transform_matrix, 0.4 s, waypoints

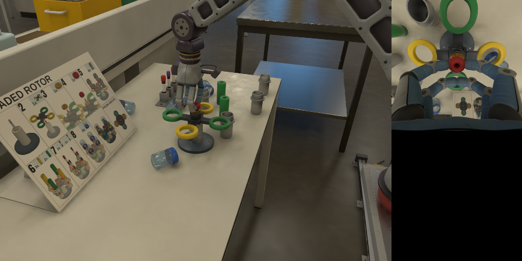R 895 -170 130, 1 0 -100, -3 100 0, 22, tips 18 -18 130, 18 20 130, -18 6 129, -18 -6 129. Base. Camera 598 687 601, 26 -81 -52, -95 -31 0
matrix: -0.999 -0.034 0.008 0.895 -0.034 0.999 -0.004 -0.170 -0.008 -0.004 -1.000 0.130; gripper: 0.022; thumb: 0.018 -0.018 0.130; index: 0.018 0.020 0.130; middle: -0.018 0.006 0.129; ring: -0.018 -0.006 0.129
base: 0.000 0.000 0.000

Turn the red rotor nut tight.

matrix: -0.688 0.725 0.005 0.889 0.725 0.688 -0.002 -0.184 -0.005 0.002 -1.000 0.129; gripper: 0.007; thumb: 0.018 -0.009 0.126; index: 0.018 0.007 0.124; middle: -0.018 -0.004 0.123; ring: -0.018 0.004 0.123
